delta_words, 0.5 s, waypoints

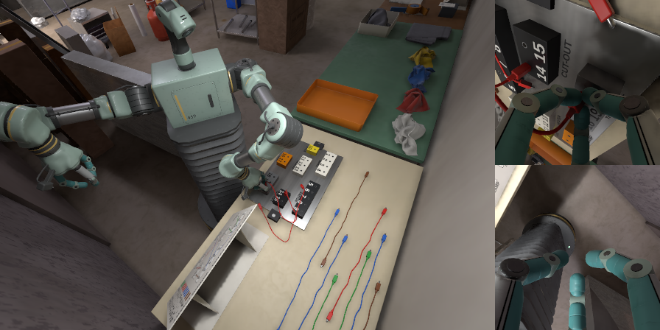R -536 519 361, 0 100 0, -91 0 42, 23, tips 0 -20 147, 17 9 146, -17 9 146. L -9 882 525, 55 83 8, -82 55 -17, 8, tips 0 14 147, 9 2 141, -13 -2 143. Base. Camera 947, -8 80 59, 99 10 0

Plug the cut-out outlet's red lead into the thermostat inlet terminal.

R right 0 open 1t500500500i500500500m500500500 L right 2 down 7 away 2 tipaway 0 close 8t500501500i483503490m516504492 B500500500
